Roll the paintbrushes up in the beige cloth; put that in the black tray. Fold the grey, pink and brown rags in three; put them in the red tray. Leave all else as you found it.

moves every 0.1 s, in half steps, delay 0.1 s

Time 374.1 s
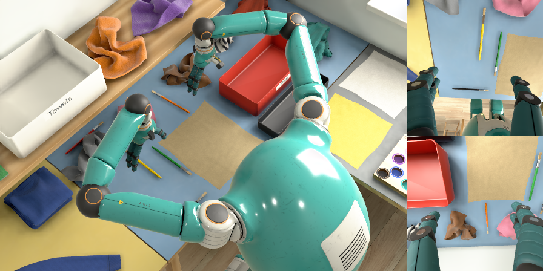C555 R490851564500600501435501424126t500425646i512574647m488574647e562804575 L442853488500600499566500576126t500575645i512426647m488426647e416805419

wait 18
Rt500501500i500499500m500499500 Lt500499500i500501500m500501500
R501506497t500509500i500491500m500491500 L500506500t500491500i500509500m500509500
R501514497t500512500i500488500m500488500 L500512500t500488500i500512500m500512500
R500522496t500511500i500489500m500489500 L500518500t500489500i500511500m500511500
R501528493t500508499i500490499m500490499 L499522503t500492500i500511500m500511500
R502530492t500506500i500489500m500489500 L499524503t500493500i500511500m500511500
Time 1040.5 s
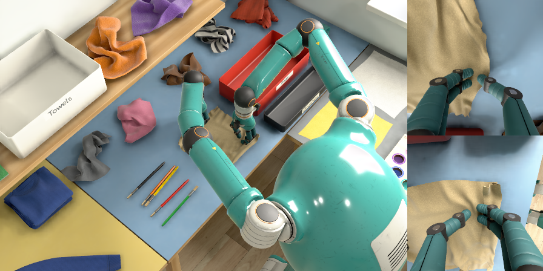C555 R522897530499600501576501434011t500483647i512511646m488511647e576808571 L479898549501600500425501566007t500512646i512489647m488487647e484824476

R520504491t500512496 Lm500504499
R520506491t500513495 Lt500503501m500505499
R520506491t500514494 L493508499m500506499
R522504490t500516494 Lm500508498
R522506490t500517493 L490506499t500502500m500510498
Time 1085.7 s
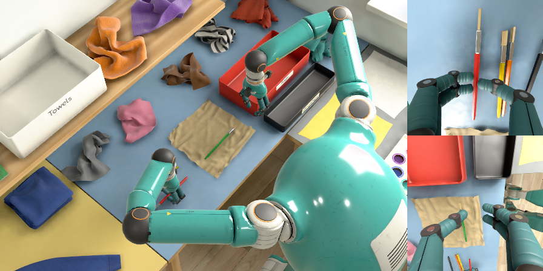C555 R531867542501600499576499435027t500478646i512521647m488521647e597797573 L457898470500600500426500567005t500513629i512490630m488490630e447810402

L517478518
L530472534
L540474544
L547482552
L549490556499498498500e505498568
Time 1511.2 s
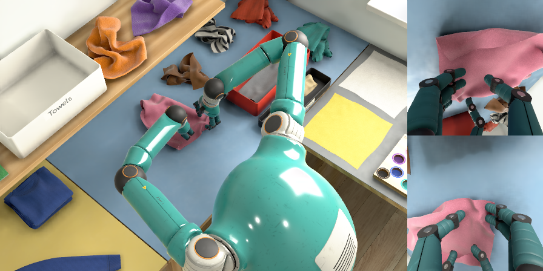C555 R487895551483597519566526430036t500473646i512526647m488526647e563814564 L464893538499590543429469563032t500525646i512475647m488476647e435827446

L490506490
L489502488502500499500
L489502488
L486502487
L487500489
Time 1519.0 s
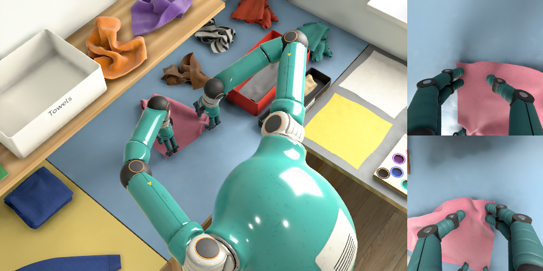C555 R487895551483597519566526430036t500473646i512526647m488526647e563814564 L451897521501600499437501578040t500529646i512472647m488472647e439825449

L500508500
L500508500
R500500500 L500500500
Ri500502500
Rm500502500
hold
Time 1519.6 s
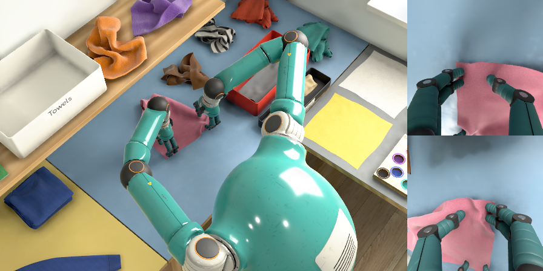C555 R487895551482597519566526430037t500473646i512527647m488526647e563814564 L451898521501600499437501578040t500529646i512472646m488472647e439826449

Ri500501500
Ri500499500m500501500
L500502500
L500504500
L500506500
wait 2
Rm500501500 L500508500
Rm500501500
Rm500500499
Rm500499500
Li500499501
Lt500499500
hold
R498502501
R501502502 Lt500500499
R504502500
R507502501
R509502500
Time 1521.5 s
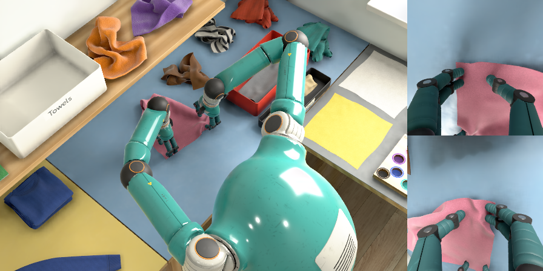C555 R488895551482597519566526430035t500473646i512525647m488525647e563813564 L451898521501600499437501578039t500529645i512472647m488472647e439826449

R509502500m500501500 Lt500500501
R509502500 Li500498500
R507502501
R507502501
R506502499i500502500m500502500
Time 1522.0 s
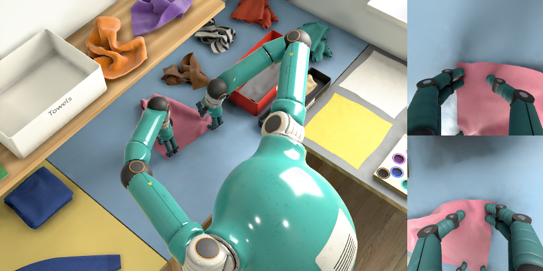C555 R490895551482597519566526430035t500473646i512525646m488525646e565812564 L451898521501600499437501578039t500529645i512472646m488472647e439826449

R504502500
Rm500502501
hold
Rm500502501
Ri500502501 Lt500501500i500498501
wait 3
Rm500503501
R500500500i500502501
R498498501499500498500 Li500498501
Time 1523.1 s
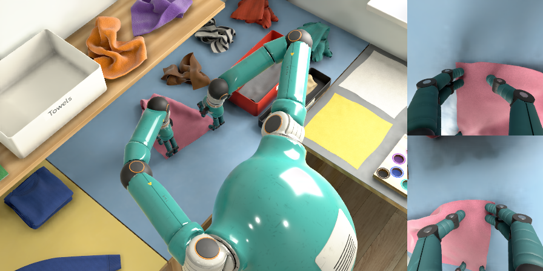C555 R491895551482597519566526430035t500473646i512526647m488526647e566812563 L451898521501600499437501578040t500529645i512472646m488472646e439826449

R496498502495500496500t500499500i500503500m500503500
R495498503492502493500i500502500
R493496504488504491500t500499500i500500499m500501500
R493498504483504486500m500499500
R493502504482504485500t500499500m500499500
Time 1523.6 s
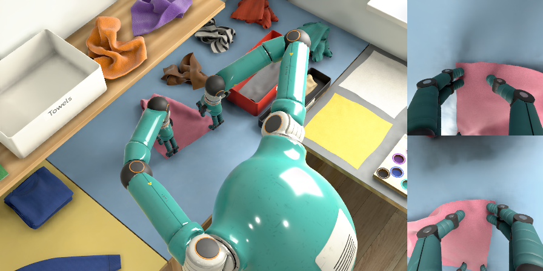C555 R490895551489599512566517427039t500472646i512528647m488529647e563813564 L451898521501600499437501578040t500529645i512472647m488472646e439826449

R493504504482504485500
R494504506486504487500
R496504505491502491500
R496504502493502495500
hold
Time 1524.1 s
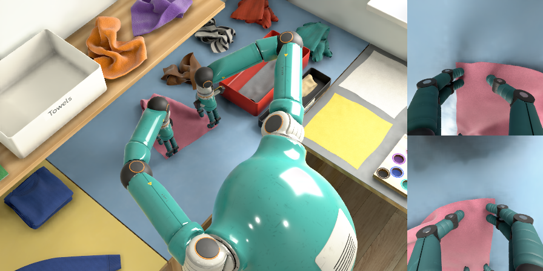C555 R489896552500600499565499424039t500471646i512527646m488528647e558816565 L451898521501600499437501578040t500529645i512472647m488472646e439826449

hold
hold
hold
R501504502
R501506502 Li500497501
R500508500
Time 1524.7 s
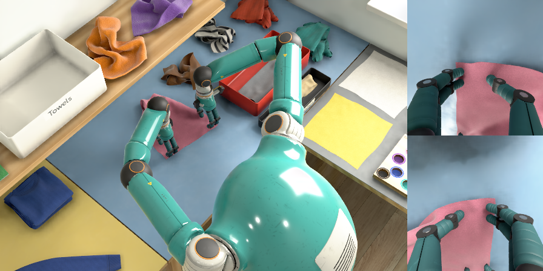C555 R489896552501600498564498423039t500471646i512527646m488528647e558816565 L451898521501600499437501578040t500529645i512472647m488472646e439826449

R498508501
R498508501
R500500500 L500500500
Rt500499500i500501500 Lm500500501
hold
hold
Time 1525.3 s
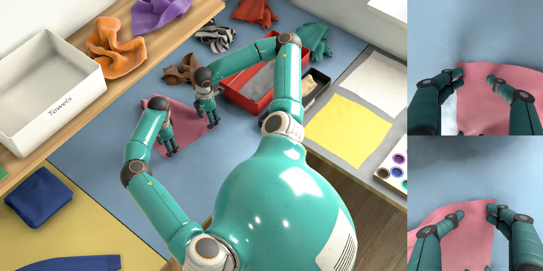C555 R489897552501600498564498423040t500471645i512528646m488528647e558817566 L451897521501600499437501578041t500529645i512471647m488472647e439825449

hold
Li500499500m500500499
hold
R500502500 Li500500501
R500504500 Li500501500
hold
R500506500
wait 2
Ri500499501
hold
Li500501499
Rm500500499
Rt500501501i500499500m500499500 Lt500498500i500502499m500501500
Rt500503499i500497499m500497499 L498504501t500496499i500503500m500502500
Rt500506499i500494499m500495499 L498506501t500492498i500506499m500506499
Rt500510497i500491498m500492498 L500508500t500489497i500508498m500509498
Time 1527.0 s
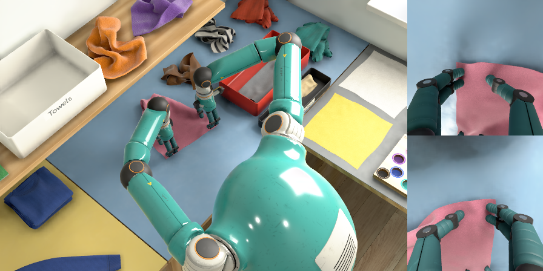C555 R489897552501600499564498423035t500473645i512526646m488525646e558817566 L451898521501600499437501578035t500526645i512474646m488473646e439826449

R500504500499500498500t500510498m500492499 Lt500491498i500508499
Rt500508498i500493499m500493499 Lt500493498i500507499m500507499
R498504501 L498504501499500498500i500505500m500505500
R500504500t500502500m500497500 L498506501t500498500
R501506502t500499501i500499501m500499501 Lt500500501
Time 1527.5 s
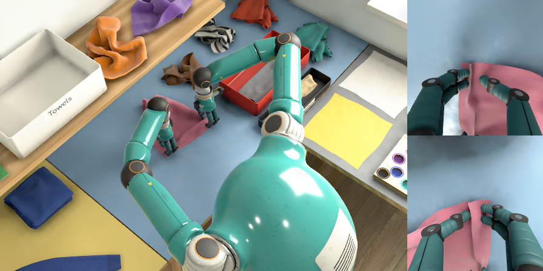C555 R489898552502600498564498423016t500484643i512517645m488517645e557817566 L451898521502600499437502578015t500516642i512483644m488483644e439826449

Rm500500501 Lt500507503i500495502m500495502
R498502501t500498501 L498500501i500494503m500494503
Rt500499501 Lt500507503i500493503m500494503
R500502500 L500504500t500505502i500494502m500495502
Rm500499500 Lt500504502i500494502
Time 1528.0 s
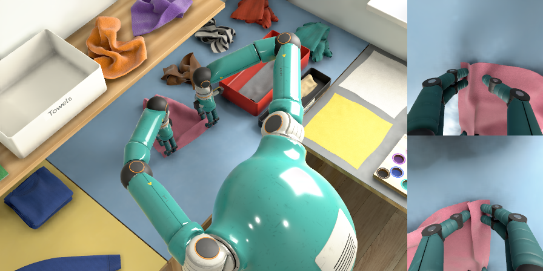C555 R489897552502600498564498423018t500482644i512517645m488517645e557817566 L450898521502600499437502578025t500522645i512480646m488479647e439826449

Rt500501500i500499500 Lm500496501
hold
Rt500500501 Lt500500501i500499501m500500501
R500504500t500503500i500497500m500497500 Lt500496499i500503499m500503499
Rt500507498i500494499m500494499 Lt500493497i500506498m500507498
R500506500t500508497i500494498 Lt500494498m500506498
Ri500495499m500495499 Lt500497499i500503499m500503499
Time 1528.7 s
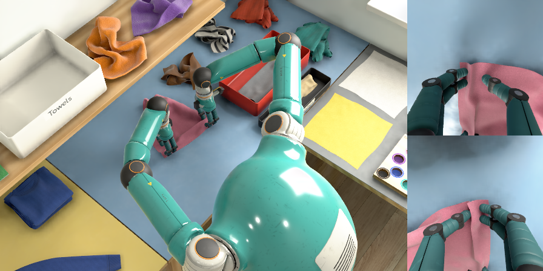C555 R489898552501600498564498423009t500487643i512513645m488513645e557817566 L451898521502600499437502578019t500518644i512481646m488481646e439826449

Rt500502500
Rt500499501i500500501m500499500 Lt500501501i500500501m500500501
R501506502t500497502i500501501m500501501 L500506500t500502501i500499501m500499501
Rt500497502
Rt500497502i500502502m500502502
L500508500
R500506500t500496501i500503501m500503501
Rt500497501i500503501m500503501 Lt500501501i500500501m500500501
R500506500t500497502i500503502 Lt500499500m500501500
Rt500497502i500503502m500504502 Lt500495499i500503499m500504499
Rt500496502i500504502 L501506502t500492497i500506498m500506498
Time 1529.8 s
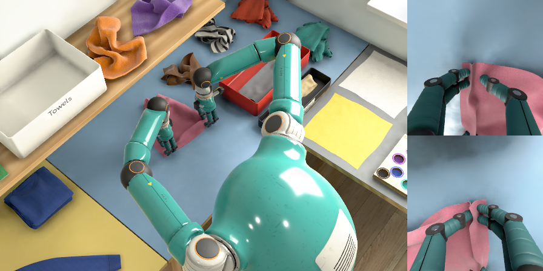C555 R489897552501600498564498423007t500488644i512511645m488511645e557817566 L451898521502600499437502578016t500517644i512483646m488483646e439826449

Rt500497502i500503502m500503502 Lt500493498
L498506501t500495498i500505499m500505499
R500506500t500496502i500503502 Lt500498500m500503500
R500506500i500504502 Lt500500501i500501501m500501501
L498506501t500502501i500499501m500499501
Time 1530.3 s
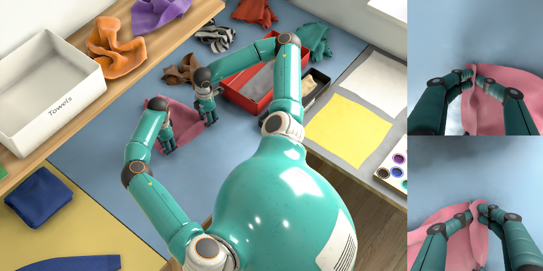C555 R488897552501600498564498423008t500487645i512512646m488512646e557817566 L451898521502600499437502578002t500509642i512490644m488490644e439826449

R502506499t500496502i500505502m500503502 Lt500503502i500498502
Ri500504502 Lm500499501
Rm500502501 Lt500503502m500498502
R501506502t500499501i500502501m500501501 Lt500504502i500497502
Ri500500501m500500501 Lt500502501i500498501m500498501
Rt500501500i500499500m500499500 L500508500t500498500i500501500m500501500
Rt500504499i500497499m500497499 L500506500t500494498i500504499m500504499
Rt500508497i500494498m500494498 Lt500493498i500505499m500505499
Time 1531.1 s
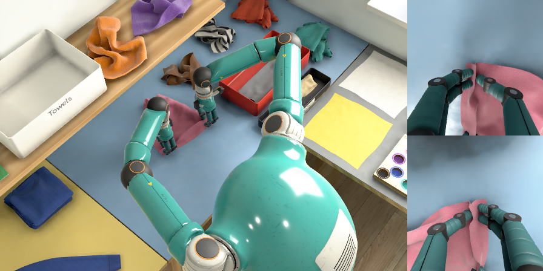C555 R489897552501600498564498423008t500487646i512512647m488512647e558817566 L451898521502600499437502578003t500510644i512489645m488489645e439826449

R500504500t500509496i500493497m500493497 Lt500494498i500505499
R500504500t500508497i500494498m500493498 Lt500495498i500504499m500504499
Rt500508497i500493498m500493498 L498506501i500504499m500505499
R501506502m500493498 Lt500495498
L500508500
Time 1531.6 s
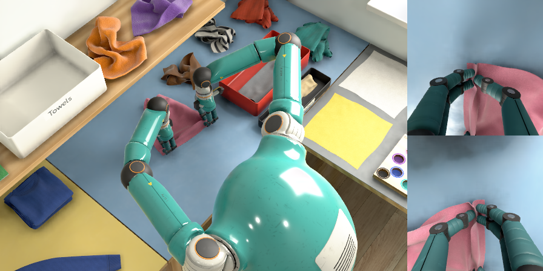C555 R489897552501600498564498423000t500492644i512509646m488508646e558817566 L451898521502600499437502578000t500507643i512492645m488492645e439826449

Ri500493497m500493497 Li500505499
Rt500508496
L498506501
Lt500494498
Rt500508497
hold
Lm500505498
Lt500494497i500505498
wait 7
R502496499 L502498499
R504486498499502498500 L503488496497500499500
R504474495 L505472493497498499500
R507464492499500498500 L509462488
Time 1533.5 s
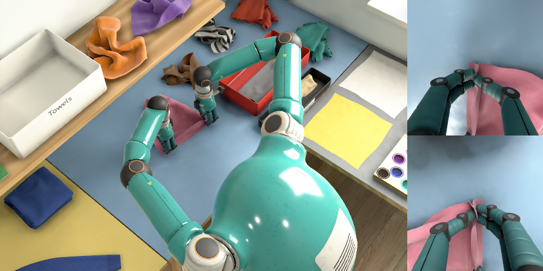C555 R489894551502600498564497423000t500492644i512509646m488508646e558816565 L451895520502600498437503577000t500506643i512492645m488493645e439824449

R508460486499498498500 L514460483499498498500
R510462485500496500500 L515462481499496498500
R510464485500494500500 L515462481500494500500
R510464485 L514462479
R507462485499496498500 L512462480497496499500
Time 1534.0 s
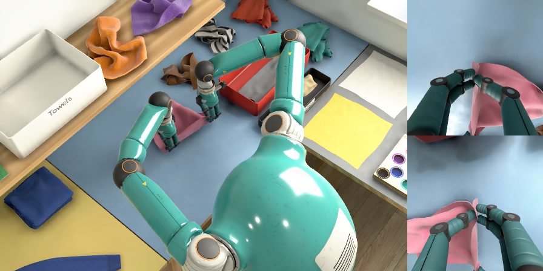C555 R492884547503600498566497425000t500492644i512509646m488508646e562812564 L455885515502600498434503575000t500506643i512492645m488493645e435817445

R504460486500496500500 L510462481499496498500
R502460487498494501500 L508462482500496500500
R500460487 L505458479500494500500
R500460487499496498500 L505460479
R499460485500494500500 L503460480499496498500
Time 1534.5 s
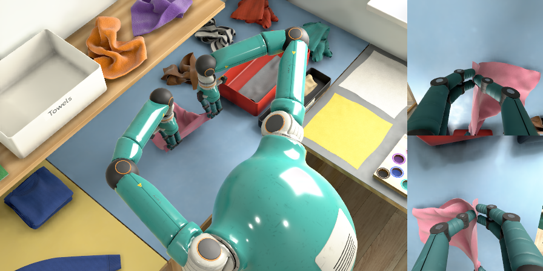C555 R492873544503600497569496428000t500492644i512509646m488508646e563809563 L457874510502600498431503572000t500506643i512492645m488493645e431810441

R497460486500494500500 L504460482499496498500
R500462487500496500500 L504460482498496501500
R499468489500496500500 L503468485498496501500
R499478494 L503478489500496500500
R498488496 L502490495
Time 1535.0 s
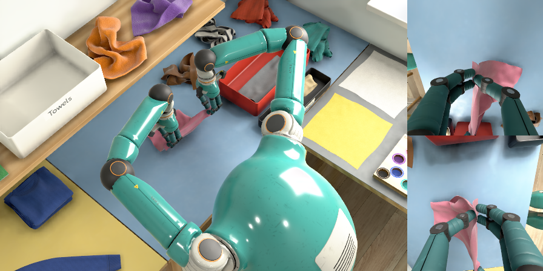C555 R492864541502600498572497431000t500492644i512509646m488508646e562807563 L458865505503600497428504569000t500506643i512492645m488493645e430805437

L499496498
hold
hold
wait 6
R498490501 L499490498
R496478500500498500500 L496478497
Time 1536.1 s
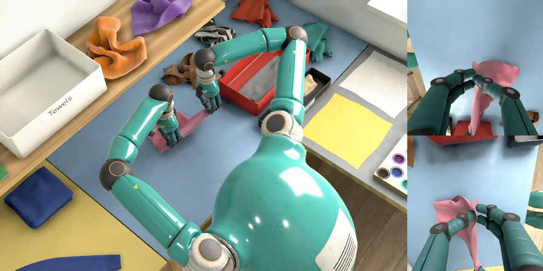C555 R492863540503600497572496431000t500492644i512509646m488508646e561807563 L458864505503600497428504569000t500506643i512492645m488493645e429804437

R492464498500496500500 L494464497500498500500
R487456498500496500500 L494454497500496500500
R488452500499496498500 L493450495500496500500
R488452500 L493450495500496500500
R488452500502496499500e478490501 L493452495
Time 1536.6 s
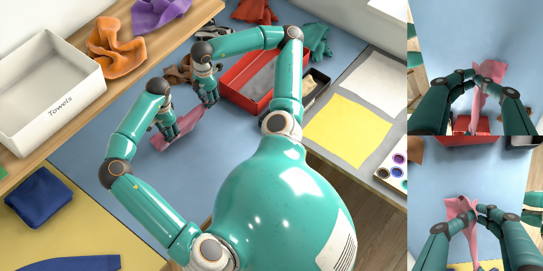C555 R489852540503600497574496433000t500492644i512509646m488508646e557807564 L456853504503600498426504567000t500506643i512492645m488493645e430798435

R486452499e475488500 L493452495500496500500
R486452499500498500500 L491450496
R486452499 L489452497
R486452499500498500500 L487452498
R486452499 L485452497
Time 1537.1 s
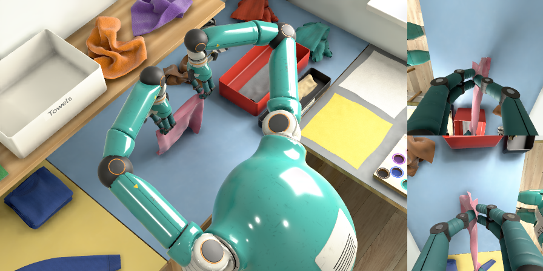C555 R485839540503600498575496434000t500492644i512509646m488508646e549804564 L454840503503600498425504566000t500506643i512492645m488493645e432792434

R484452500 L483452498
R486454499e470486496 L484454500
R488464500e481482494 L488462500
R491474500e488484495 L493474499
R496486500e494490497 L497488499
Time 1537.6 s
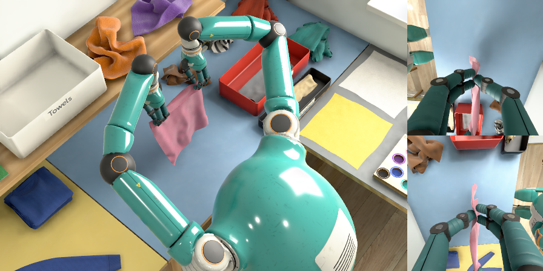C555 R482828540503600498576496435000t500492644i512509646m488508646e543801563 L450828503503600498425504566000t500506643i512492645m488493645e434788433

L498496501
hold
L500500500
hold
R499500498
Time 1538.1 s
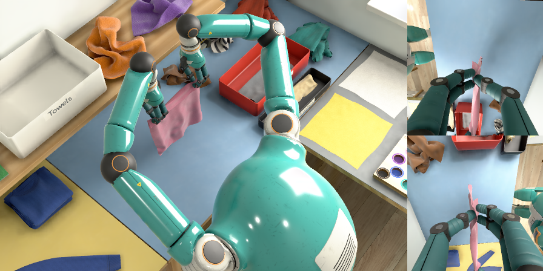C555 R481827540503600498576496435000t500492644i512509646m488508646e543800563 L449827503503600498425504566000t500506643i512492645m488493645e434787433

R495500498 L496500497500498500500 B499499499
R488500495500498500500 L490500494 B498498497
R483500493 L484500491500498500500 B497497495
R475500491500498500500 L477500487500498500500 B495495493
R466500489500496500500 L473500483500496500500 B493494491
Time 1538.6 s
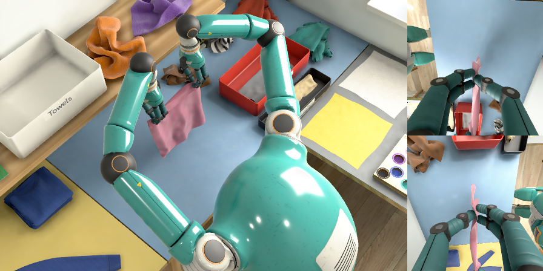C555 R481827540503600498575496435000t500492644i512509646m488508646e542800563 L449827503503600498425504566000t500506643i512492645m488493645e434788433

R463500486500494500500 L469500481500494500500 B492493489
R458500482500494500500 L462500477500494500500 B491492487
R451500481500494500500 L457500476500494500500 B490491486
R448500480501494502500 L454500475500494500500 B490490485
R445500478501494502500 L453500473500494500500 B489489484
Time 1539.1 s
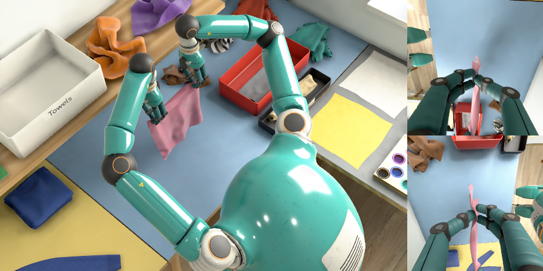C555 R481827539503600497576496435000t500492644i512509646m488508646e542800562 L449827502503600498424504565000t500506643i512492645m488493645e435788433

R443500479500494500500 L452500471498494501500 B488489484
R443500479500494500500 L451500470498494501500 B488489484
R444500476501494502500 L451498470500494500500 B489490484
R445500478501494502500 L451500472500494500500 B489490484
R447500479500494500500 L454500475500494500500 B489490484
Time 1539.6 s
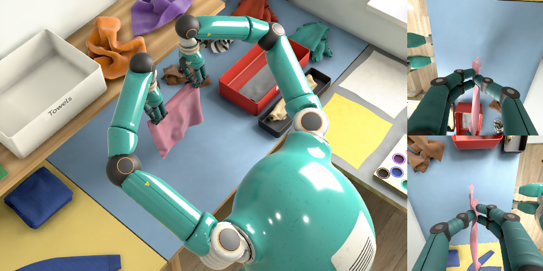C555 R480827539503600498576496435000t500492644i512509646m488508646e543800559 L449827502503600498425504565000t500506643i512492645m488493645e438789433

R453500480500494500500 L459500475500494500500 B490490485
R456500483500494500500 L464500476500494500500 B491491487
R460500485 L466500480 B492493489
R466500487501496502500 L469500485500496500500 B493494491
R474500489501496502500 L477500487 B495495492
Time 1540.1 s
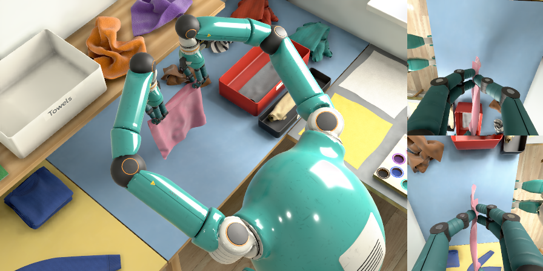C555 R481827539504600498575496434000t500492644i512509646m488508646e545799555 L449827502503600498425504566000t500506643i512492645m488493645e441790433

R481502494 L484500491500498500500 B496496494
R487502498 L491500496500498500500
L495500498
hold
hold
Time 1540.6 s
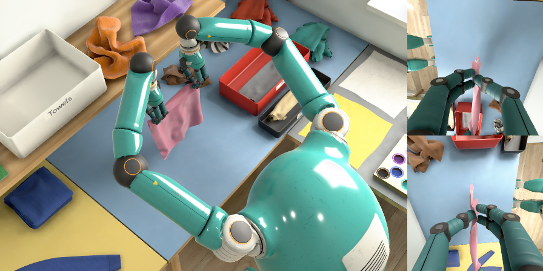C555 R480827539503600498576496435000t500492644i512509646m488508646e545799554 L449827502503600498424504565000t500506643i512492645m488493645e441791433

hold
hold
hold
hold
hold
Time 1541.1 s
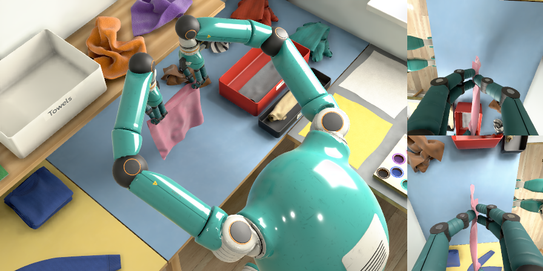C555 R481827539503600498576496435000t500492644i512509646m488508646e545799554 L449827502503600498424504565000t500506643i512492645m488493645e441791433

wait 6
R496504502 L495506503
R494512506e502496499 L492512507e502496499
R496520505e508492502 L494522506e502494495
R500524500e515490506 L500526500e497500490
R508530493e520492507 L507530492
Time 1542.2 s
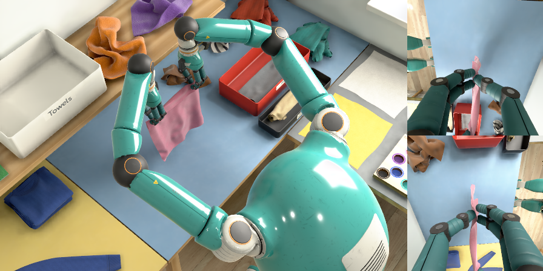C555 R480830540503600498576496435000t500492644i512509646m488508646e546798554 L448830503503600498424504565000t500506643i512492645m488493645e441790432

R514532488e525490509 L514532488
R517532486e525492509 L516532484
R518530483e521498509 L518532483
R522528481 L520530482
R522526481497500499500 L522526481
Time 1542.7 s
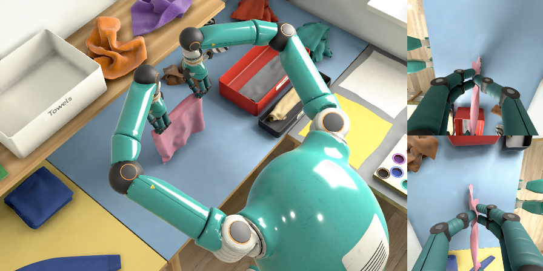C555 R484838536503600498576497435000t500492644i512509646m488508646e552797557 L452839499503600498424504565000t500506643i512492645m488493645e438793428

R522528481 L523528480499500498500
R522528481 L523528480
R523526480499500498500 L522526481497500499500
R523526480 L522526481
R523528483498500496500 L522528481498500496500
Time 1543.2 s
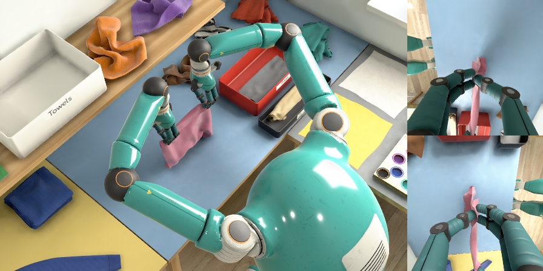C555 R490846531504600497576495435000t500492644i512509646m488508646e556800559 L458846494503600497424505565000t500506643i512492645m488493645e435796425

R523526483 L522528481
R521526480 L522526481
R522528479497500499500 L522526479499500498500
R523528480 L523526480
R524526482499500498500 L522528481497500499500
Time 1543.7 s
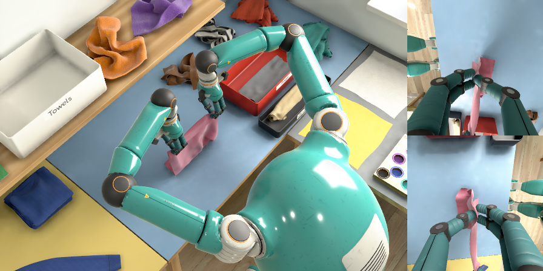C555 R496853526505600495576493435000t500492644i512509646m488508646e560803561 L464854489505600496424507565000t500506643i512492645m488493645e434798422

R524526482499500498500 L522528481496500497500
R522528481 L522528481
R522528481499500498500 L523526480
R523526480498500496500 L523526480
R523526480 L521528480499500498500
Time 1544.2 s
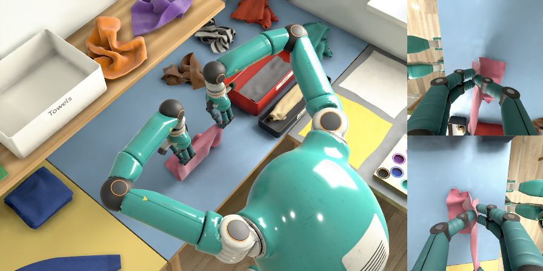C555 R502861520506600495575492435000t500492644i512509646m488508646e562806562 L470861484506600494425508565000t500506643i512492645m488493645e432801421

R522526481 L521528480
R522528481497500499500 L522526481499500498500
R523528480 L522526481499500498500
R523526480499500498500 L522528481
R522526481 L523528480499500498500
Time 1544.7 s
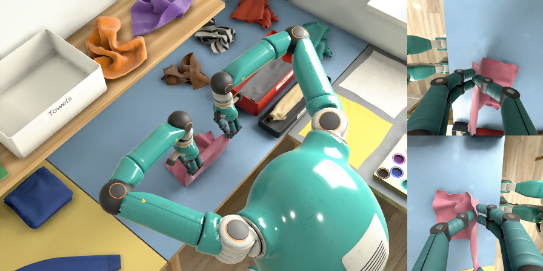C555 R509868515507600493575490435000t500492644i512509646m488508646e564809564 L476868478507600494425510565000t500506643i512492645m488493645e431804420

R522528481499500498500 L523526480
R522528481 L522526481499500498500
R523526480499500498500 L522528481496500497500
R522528481498500496500 L522528481
R520528482495500496500 L520528482498500496500
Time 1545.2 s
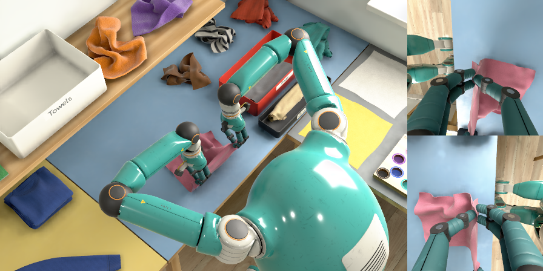C555 R515875510509599493575488435000t500492644i512509646m488508646e564812564 L483876473509599492425512565000t500506643i512492645m488493645e431808421

R520530482494500494500 L520530482494500494500
R517532486492500490500 L517534486492500490500
R516534487490500490500 L516534487492502489500
R516534487490500490500 L515534485492500489500
R516534487490500490500 L516534487490500490500
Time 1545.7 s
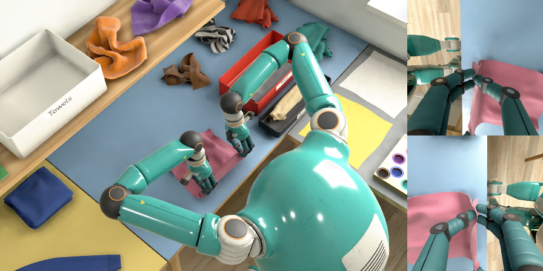C555 R520884505516598486574478436000t500492644i512509646m488508646e563818565 L488884468516598486426521564000t500506643i512492645m488493645e430815421

R514534488492500490500 L514536488490500490500
R512534489493500492500 L510534490493500492500
R510528492495500496500 L507528492497500495500
R504522495 L506520494498500496500
R502512499499500498500 L504512498
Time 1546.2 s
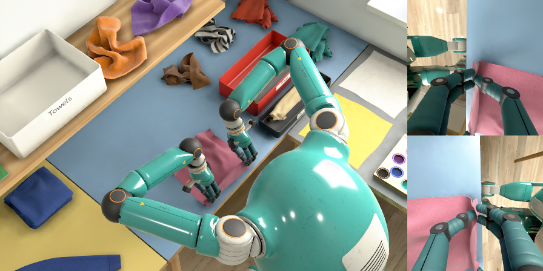C555 R523892502523595480572470438000t500492644i512509646m488508646e562824565 L491893465523595480428531562000t500506643i512492645m488493645e429821422

hold
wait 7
Rt500507497i500493498 Lt500495498i500505499m500504499
Rt500502499i500497499m500498499 Lt500499500i500501500m500501500
Rt500496501i500502500m500503500 L500502500t500506501i500497501m500496501
R500502500t500493501i500505500m500506500 Lt500509502i500493501m500493501
